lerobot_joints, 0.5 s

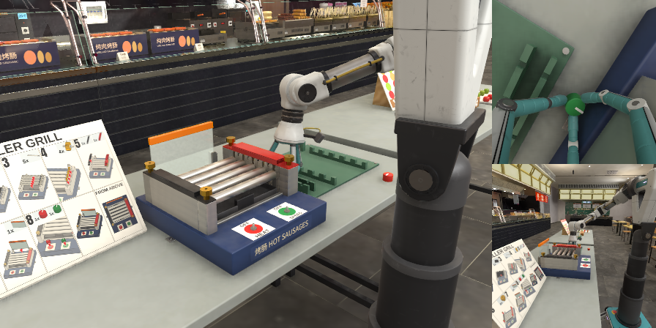R joints 41 62 -75 109 64 -63 -34, 457 -295 799, 3 17 -98, 15 97 18, 25, tips 0 -18 198, 18 8 199, -17 8 199. Torso joints 490. Base. Camera -140 641 1326, 57 -73 -37, -80 -61 -2
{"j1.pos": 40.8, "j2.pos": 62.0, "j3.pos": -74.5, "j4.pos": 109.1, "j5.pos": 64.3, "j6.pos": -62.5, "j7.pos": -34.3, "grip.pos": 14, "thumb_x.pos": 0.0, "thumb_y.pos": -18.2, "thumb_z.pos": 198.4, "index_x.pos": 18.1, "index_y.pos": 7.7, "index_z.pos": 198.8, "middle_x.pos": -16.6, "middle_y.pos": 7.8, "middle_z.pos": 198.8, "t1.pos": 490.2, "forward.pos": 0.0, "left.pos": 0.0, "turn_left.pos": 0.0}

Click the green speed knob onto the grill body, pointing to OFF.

{"j1.pos": 37.6, "j2.pos": 61.3, "j3.pos": -70.3, "j4.pos": 109.2, "j5.pos": 63.4, "j6.pos": -64.4, "j7.pos": -34.9, "grip.pos": 6, "thumb_x.pos": 0.0, "thumb_y.pos": -6.9, "thumb_z.pos": 195.3, "index_x.pos": 0.7, "index_y.pos": 0.2, "index_z.pos": 193.2, "middle_x.pos": 0.4, "middle_y.pos": -0.6, "middle_z.pos": 192.6, "t1.pos": 489.5, "forward.pos": 0.0, "left.pos": -0.1, "turn_left.pos": 0.0}
